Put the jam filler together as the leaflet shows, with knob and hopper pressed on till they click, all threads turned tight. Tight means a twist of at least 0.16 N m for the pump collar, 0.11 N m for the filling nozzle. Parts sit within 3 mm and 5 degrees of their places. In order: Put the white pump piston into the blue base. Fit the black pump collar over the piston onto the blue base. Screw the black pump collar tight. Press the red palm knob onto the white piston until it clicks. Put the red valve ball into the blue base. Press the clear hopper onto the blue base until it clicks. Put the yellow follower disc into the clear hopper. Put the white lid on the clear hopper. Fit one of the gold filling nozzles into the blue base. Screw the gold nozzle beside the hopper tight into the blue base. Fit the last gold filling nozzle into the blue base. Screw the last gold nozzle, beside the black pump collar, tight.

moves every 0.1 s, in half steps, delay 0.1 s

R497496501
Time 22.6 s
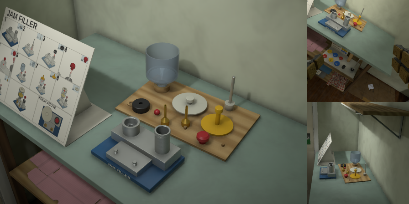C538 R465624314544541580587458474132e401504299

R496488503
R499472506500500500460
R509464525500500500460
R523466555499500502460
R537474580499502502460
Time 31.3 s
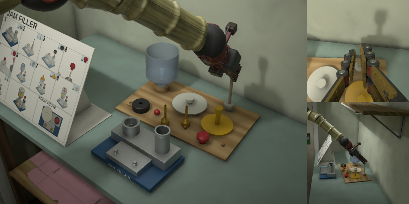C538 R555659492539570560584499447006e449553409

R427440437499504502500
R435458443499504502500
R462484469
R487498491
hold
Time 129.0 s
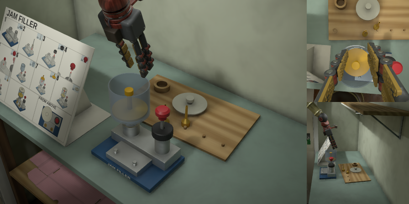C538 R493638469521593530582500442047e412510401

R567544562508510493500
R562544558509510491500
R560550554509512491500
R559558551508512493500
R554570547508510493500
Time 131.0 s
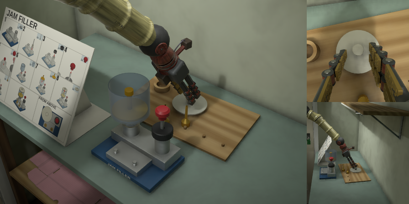C538 R526686499537586535569500428047e434561423

R507514504
R503504499
R499498497
hold
R499494497503500499473
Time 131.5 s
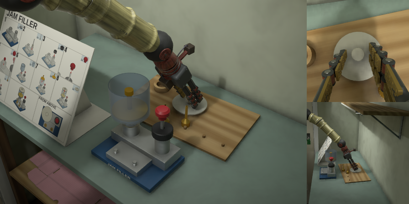C538 R528690500537586535569500428047e435566424

hold
R499496497500500500500
hold
hold
hold
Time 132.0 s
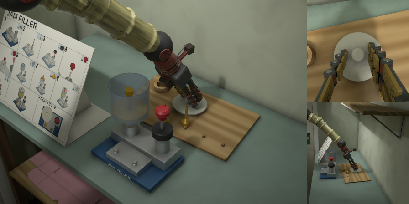C538 R528690501537586535569500428039e435566424

hold
hold
hold
R499496497500500500492
hold
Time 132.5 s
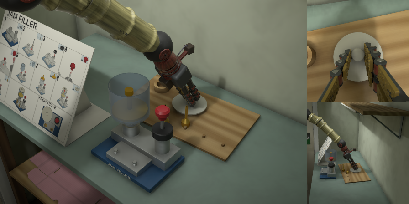C538 R528690501537586535569500428027e435566424

hold
hold
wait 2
R498480495
R498460495
R499430497
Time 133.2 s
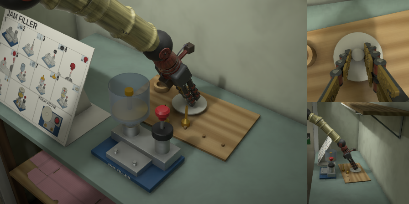C538 R528687501538586535569500427026e434563423

R496412495500498500500
R495396493500494500500
R490392488499494502500
R486392484501494503500
R480394478500492500500
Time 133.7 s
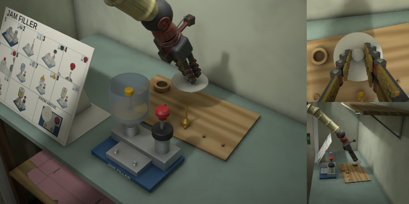C538 R526664499536586537571500430026e432547420

R471398469500492500500
R461404459499492502500
R449420446499492502500
R440434437499492502500
R433448431501492503500
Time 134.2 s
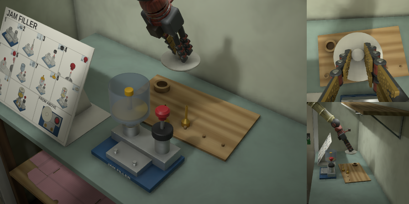C538 R515639487534585539576499435026e420520408

R430456427501492503500
R426466425499492502500
R425470424499492502500
R426472422499492502500
R426476422499492502500
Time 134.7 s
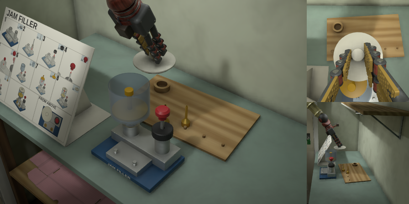C538 R496630468531585542580500441026e405504394

R424482421499492502500
R426492422499492502500
R434510432499494502500
R447528445499496502500
R470536466
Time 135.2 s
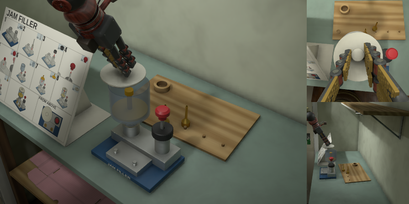C538 R478631450529585544584500445026e391500382

R490532485
R497518496
hold
hold
hold
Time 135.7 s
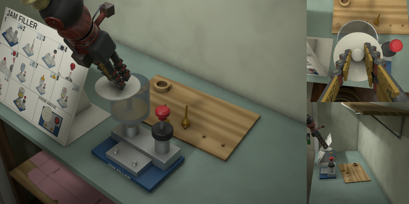C538 R477635449528586543584500445026e392502382

R497496496
R501498498
R508498511
R516496524
R525496538
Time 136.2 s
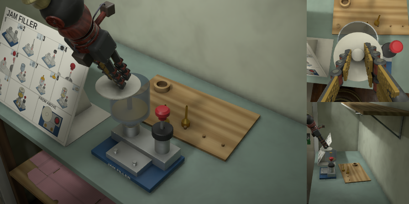C538 R478635452528586543584500446026e394502384

R530498545
R523506534
R509514514
R500512500501500498500
R498506495
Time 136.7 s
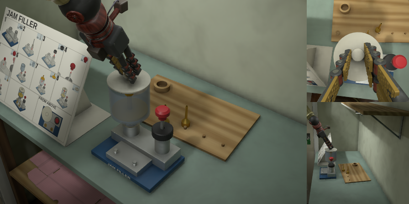C538 R483639459528586543584500446026e399505389

R498506495
R499510497
R501508498
R499506497
hold
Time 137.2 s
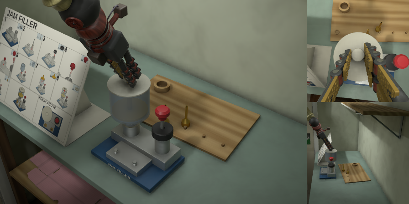C538 R484641459528586543584500446026e400507389

hold
R497500496500500500517
hold
hold
hold
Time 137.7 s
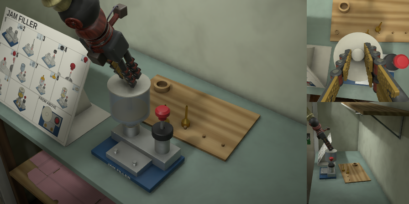C538 R483641459528586543584500446028e400507389

hold
hold
hold
hold
R497490494
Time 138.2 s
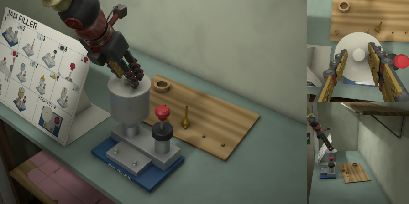C538 R483641459528586543584499446043e400507389

R493478487
R495458493496496495500
R497442505490488485500
R503450520483482480500
R509480530478478482500
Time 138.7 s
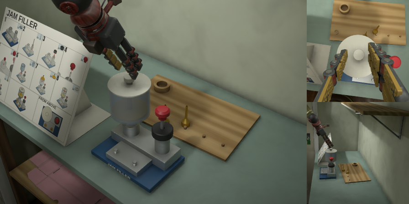C538 R483632460533586539587488452044e397499390

R515504535474478484500
R517510536473478483500
R518508539470474484500
R522510552456462484500
R531520566445452485500
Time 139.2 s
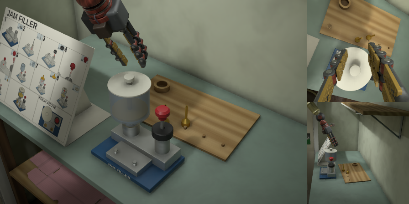C538 R487635472537590522593466483044e404500405

R534536572439446484500
R534552565439442484500
R530566543437444483500
R524576519436448484500
R519578503433452490500
